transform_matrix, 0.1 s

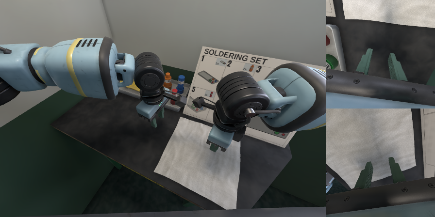R 383 -178 71, 2 -13 -99, 81 -57 9, 36. L 479 13 70, 5 -6 -100, -82 57 -8, 36. Base. Camera 216 -2 433, 66 -2 -75, -3 -100 0
right matrix: 0.579 0.815 0.016 0.383 0.810 -0.573 -0.125 -0.178 -0.093 0.085 -0.992 0.071; gripper: 0.036
left matrix: -0.574 -0.817 0.051 0.479 -0.818 0.571 -0.065 0.013 0.024 -0.079 -0.997 0.070; gripper: 0.036
base: 0.000 0.000 0.000

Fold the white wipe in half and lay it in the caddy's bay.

right matrix: 0.602 0.795 -0.073 0.349 0.784 -0.605 -0.139 -0.218 -0.155 0.027 -0.988 0.059
left matrix: -0.586 -0.810 -0.005 0.445 -0.809 0.586 -0.042 -0.028 0.037 -0.021 -0.999 0.058
